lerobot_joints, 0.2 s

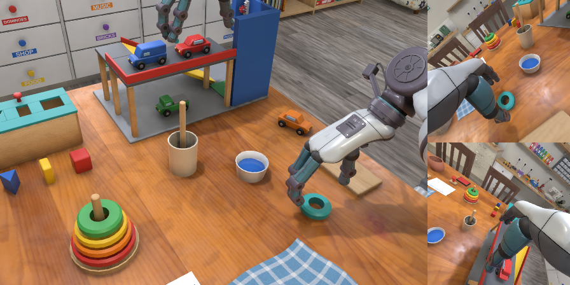R joints 17 76 32 128 71 -79 30, 573 -472 265, 0 0 -100, 100 0 0, 119, tips 21 -14 152, 30 130 154, 6 130 155. L joints 97 20 -89 130 30 -102 91, 511 -123 69, 1 0 -100, -98 18 0, 93, tips 22 -1 154, 30 -114 155, 6 -115 154. Torso joints 373. Camera 986 195 593, -44 -64 -63, -84 54 4
{"right_j1.pos": 17.2, "right_j2.pos": 76.4, "right_j3.pos": 31.8, "right_j4.pos": 127.5, "right_j5.pos": 70.6, "right_j6.pos": -79.4, "right_j7.pos": 30.1, "right_grip.pos": 100, "right_thumb_x.pos": 21.3, "right_thumb_y.pos": -13.5, "right_thumb_z.pos": 151.9, "right_index_x.pos": 30.0, "right_index_y.pos": 129.5, "right_index_z.pos": 153.6, "right_middle_x.pos": 5.7, "right_middle_y.pos": 130.2, "right_middle_z.pos": 154.5, "left_j1.pos": 97.1, "left_j2.pos": 20.4, "left_j3.pos": -88.7, "left_j4.pos": 130.5, "left_j5.pos": 29.7, "left_j6.pos": -102.0, "left_j7.pos": 90.6, "left_grip.pos": 78, "left_thumb_x.pos": 21.6, "left_thumb_y.pos": -1.4, "left_thumb_z.pos": 153.5, "left_index_x.pos": 29.8, "left_index_y.pos": -114.4, "left_index_z.pos": 154.7, "left_middle_x.pos": 5.6, "left_middle_y.pos": -114.6, "left_middle_z.pos": 154.2, "t1.pos": 373.3}

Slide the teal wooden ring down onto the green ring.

{"right_j1.pos": 17.2, "right_j2.pos": 76.4, "right_j3.pos": 31.7, "right_j4.pos": 127.5, "right_j5.pos": 70.6, "right_j6.pos": -79.3, "right_j7.pos": 30.2, "right_grip.pos": 100, "right_thumb_x.pos": 21.2, "right_thumb_y.pos": -13.5, "right_thumb_z.pos": 151.9, "right_index_x.pos": 30.0, "right_index_y.pos": 129.5, "right_index_z.pos": 153.6, "right_middle_x.pos": 5.7, "right_middle_y.pos": 130.2, "right_middle_z.pos": 154.5, "left_j1.pos": 96.3, "left_j2.pos": 20.7, "left_j3.pos": -89.4, "left_j4.pos": 130.0, "left_j5.pos": 28.7, "left_j6.pos": -101.3, "left_j7.pos": 90.5, "left_grip.pos": 72, "left_thumb_x.pos": 21.6, "left_thumb_y.pos": -5.4, "left_thumb_z.pos": 153.5, "left_index_x.pos": 29.8, "left_index_y.pos": -109.9, "left_index_z.pos": 154.7, "left_middle_x.pos": 5.6, "left_middle_y.pos": -109.1, "left_middle_z.pos": 154.2, "t1.pos": 373.3}
